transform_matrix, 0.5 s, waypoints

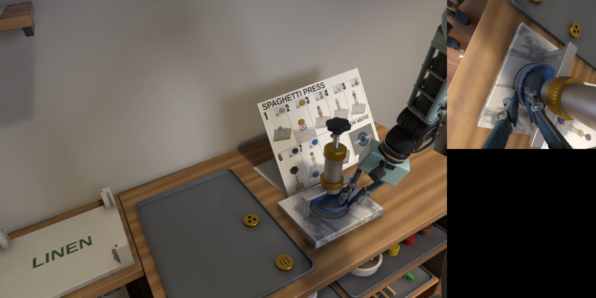R 437 -251 62, 32 25 -92, 71 58 40, 15. Base. Camera 1 288 679, 76 -33 -55, -46 -88 -10
matrix: -0.634 0.705 0.317 0.437 0.773 0.584 0.249 -0.251 -0.009 0.403 -0.915 0.062; gripper: 0.015
base: 0.000 0.000 0.000

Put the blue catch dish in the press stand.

matrix: -0.634 0.705 0.318 0.433 0.773 0.583 0.250 -0.254 -0.009 0.404 -0.915 0.076; gripper: 0.017
base: 0.000 0.000 0.001
